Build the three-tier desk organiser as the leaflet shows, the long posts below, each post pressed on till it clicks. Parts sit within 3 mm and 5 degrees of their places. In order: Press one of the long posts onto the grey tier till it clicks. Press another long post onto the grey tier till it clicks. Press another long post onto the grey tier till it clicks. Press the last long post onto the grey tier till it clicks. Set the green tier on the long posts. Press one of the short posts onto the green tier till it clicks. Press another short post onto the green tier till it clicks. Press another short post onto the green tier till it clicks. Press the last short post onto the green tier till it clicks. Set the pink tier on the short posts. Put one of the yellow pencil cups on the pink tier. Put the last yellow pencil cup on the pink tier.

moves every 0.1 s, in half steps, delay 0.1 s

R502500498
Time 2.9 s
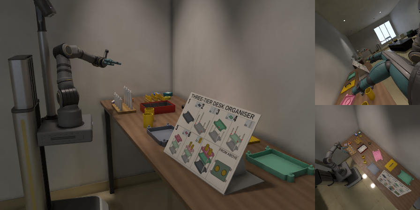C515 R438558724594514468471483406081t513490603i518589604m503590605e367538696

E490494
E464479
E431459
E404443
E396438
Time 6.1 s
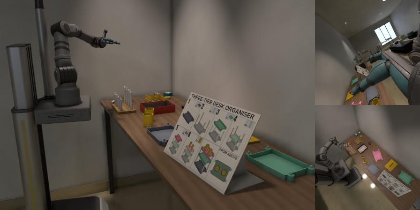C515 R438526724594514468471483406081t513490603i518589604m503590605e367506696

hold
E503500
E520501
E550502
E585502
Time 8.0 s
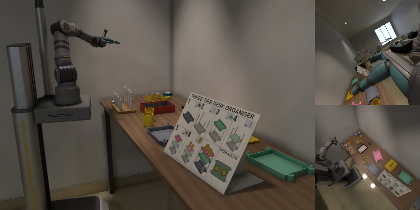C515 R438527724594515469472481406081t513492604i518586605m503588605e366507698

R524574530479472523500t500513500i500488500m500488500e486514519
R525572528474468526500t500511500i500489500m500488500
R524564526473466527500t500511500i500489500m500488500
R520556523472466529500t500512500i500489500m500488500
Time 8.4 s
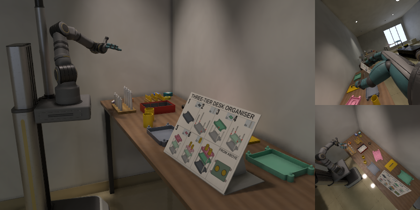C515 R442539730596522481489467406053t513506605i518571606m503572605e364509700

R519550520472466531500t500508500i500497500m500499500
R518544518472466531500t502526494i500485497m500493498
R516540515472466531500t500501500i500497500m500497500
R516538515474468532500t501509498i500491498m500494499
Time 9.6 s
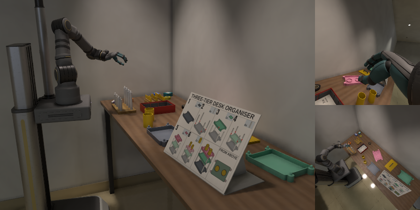C515 R448560739573568507557445439031t512518605i518561605m503562605e372502688

R517532513479468535500
R517534513481468536500
R515534513481468536500
R516536511481468536500
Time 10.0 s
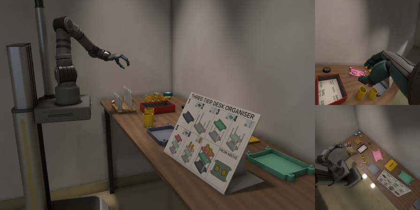C515 R450565742557581510576452457031t512518605i518561605m503562605e376500684

R516536511481466536500
R516538509483464537500
R517542511483464535500
R517546511485464535500
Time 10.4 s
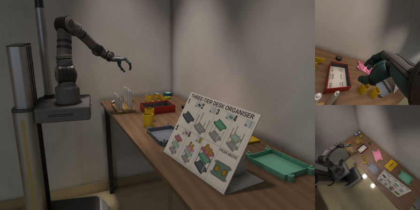C515 R452572744538592509591465477031t512518605i518561605m503562605e378500682

R517550511486464533500
R517556511486462533500
R517564511486462533500
R519574512486462531500
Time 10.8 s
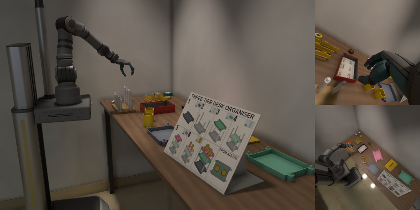C515 R454580745519598507598481498031t512518605i518561605m503562605e379501686

R519584512487464530500
R516580509489470524500
R511566505493480517500
R506542502497488510500
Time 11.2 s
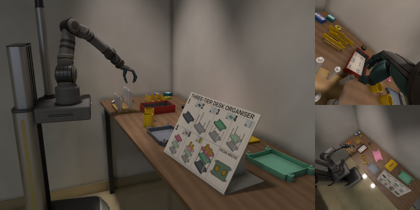C515 R456593747503600501598497517031t512518605i518561605m503562605e384504693

hold
R501508498499498502500
hold
hold
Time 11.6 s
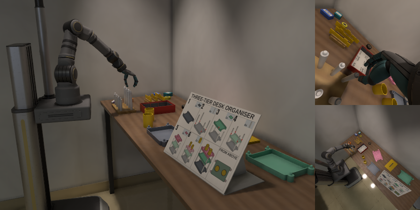C515 R456597748500600500598500521031t512518605i518561605m503562605e385505695

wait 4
R503498497
hold
hold
hold
R502524499
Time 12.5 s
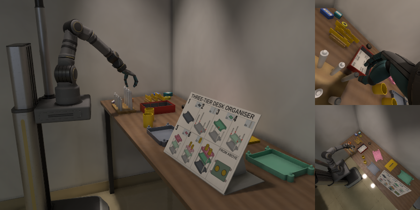C515 R456597747500600500598500521031t512518605i518561605m503562605e385505695

R502550499
R502582499
R502600499t500502500i500498500m500498500
R502602499t500506499
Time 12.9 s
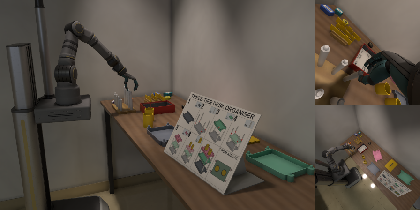C515 R456607748500600500598500520031t513518605i518561605m503561605e386509702

R502594499t500502500i500498500m500498500
R501576498
R501556498
R501532498
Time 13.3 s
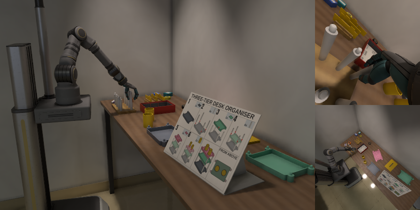C515 R456621748500600500598500521027t512520604i518559605m504559605e385517712

hold
R501504498
Rt500503500i500497500m500497500
Rt500505500i500495500m500495500
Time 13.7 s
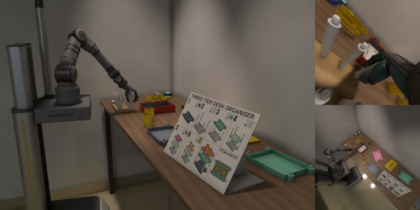C515 R456623748500600500598500521026t512520605i518559605m504559605e385518713

Ri500495500m500495500
Rt500505500i500495500m500495500
Rt500504500i500495500m500495500
Rt500505500i500495500m500495500
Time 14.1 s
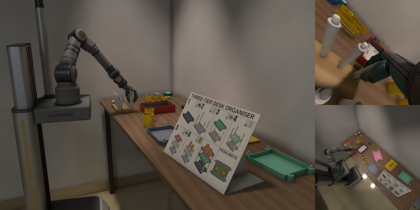C515 R456623748500600500598500521015t513525605i518553605m504552605e385518713

Rt500499500i500498500m500495500
Ri500500499m500494500
Rt501506498i500496499m500499499
Rt501512497i500494498m500500499
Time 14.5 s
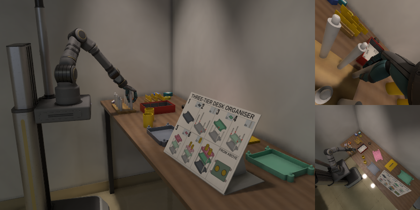C515 R456623748500600500598500521013t513524605i518551605m503548606e385518713

Rt501510498i500495499
Rt500509498m500499499
Rt501509498i499494499m500497499
Ri499493498
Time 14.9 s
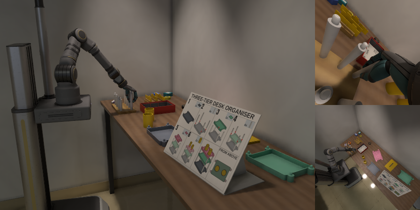C515 R456623748500600500598500521012t512526605i518551606m503550605e385518713

hold
Rt501510497
hold
R501490498
R501470498
R504448495i499493497
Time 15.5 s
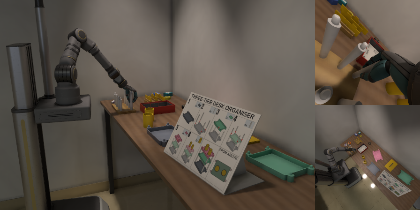C515 R456622748500600500598500521011t512526605i518551606m503549605e385517712

R510428486502502499500t502511497
R527426464504506495500
R549432435507512492500i500492498
R566446405510516488500t501511497
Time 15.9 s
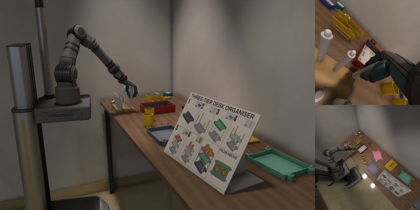C515 R459612745501600501598499519011t513527605i517551605m503549605e386510704

R578456386511520484500
R581466376512524481500i499491497m500497498
R582470372513528477500t501512497
R579474369514532473500e465560581
